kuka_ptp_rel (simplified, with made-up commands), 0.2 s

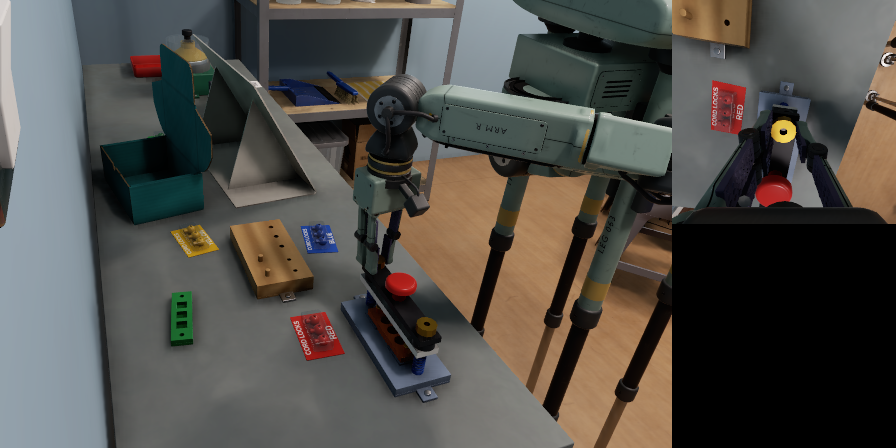R joints -86 109 76 128 66 89 -144, 562 107 115, 0 0 -100, -99 -17 0, 25. Torso joints 568. Base. Camera 920 764 611, -34 -79 -51, -93 35 7

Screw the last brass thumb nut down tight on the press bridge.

PTP_REL {A1 1.05, A2 -3.47, A3 -1.45, A4 -0.04, A5 1.72, A6 3.40, A7 20.49}
GRIP(0.1)
